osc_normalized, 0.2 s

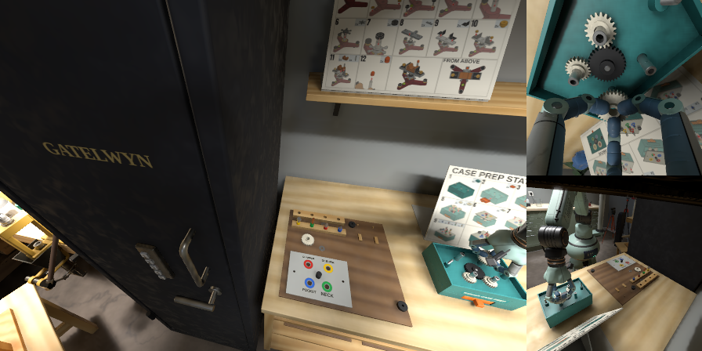R 493 -412 963, 21 -18 -96, 97 11 20, 14, tips 0 -15 132, 12 7 132, -13 8 132. Base. Camera 53 227 1567, 74 15 -65, 20 -98 0

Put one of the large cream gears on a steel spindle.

[0.004, -0.006, -0.010, 0.042, 0.052, 0.000, 1.00, 0.000, 0.000, 0.000, 0.000, 0.000, 0.000, 0.000, 0.000, 0.000, 0.000, 0.000, 0.000]
